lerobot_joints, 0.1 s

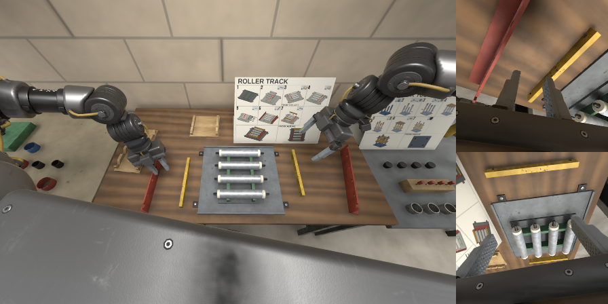R joints 103 40 -109 107 -61 19 52, 495 -208 203, -10 33 -94, -96 -29 0, 110. L joints 90 60 -112 128 -64 -2 4, 350 320 98, -13 -21 -97, 50 -86 12, 34. Torso joints 819. Base. Head 10 57. Camera 119 13 661, 53 10 -84, 18 -98 0
{"right_j1.pos": 102.6, "right_j2.pos": 40.5, "right_j3.pos": -108.9, "right_j4.pos": 106.8, "right_j5.pos": -61.2, "right_j6.pos": 18.9, "right_j7.pos": 52.1, "right_grip.pos": 100, "left_j1.pos": 89.9, "left_j2.pos": 60.2, "left_j3.pos": -112.2, "left_j4.pos": 127.6, "left_j5.pos": -64.3, "left_j6.pos": -1.8, "left_j7.pos": 3.7, "left_grip.pos": 31, "t1.pos": 819.1, "forward.pos": 0.0, "left.pos": 0.0, "turn_left.pos": 0.0, "pan.pos": 10.4, "tilt.pos": 57.3}

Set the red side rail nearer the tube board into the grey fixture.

{"right_j1.pos": 102.6, "right_j2.pos": 40.5, "right_j3.pos": -108.9, "right_j4.pos": 106.8, "right_j5.pos": -61.2, "right_j6.pos": 18.9, "right_j7.pos": 52.1, "right_grip.pos": 100, "left_j1.pos": 91.6, "left_j2.pos": 60.5, "left_j3.pos": -113.2, "left_j4.pos": 129.3, "left_j5.pos": -69.0, "left_j6.pos": -1.4, "left_j7.pos": -3.0, "left_grip.pos": 31, "t1.pos": 819.1, "forward.pos": 0.1, "left.pos": 0.0, "turn_left.pos": 0.0, "pan.pos": 10.3, "tilt.pos": 57.2}
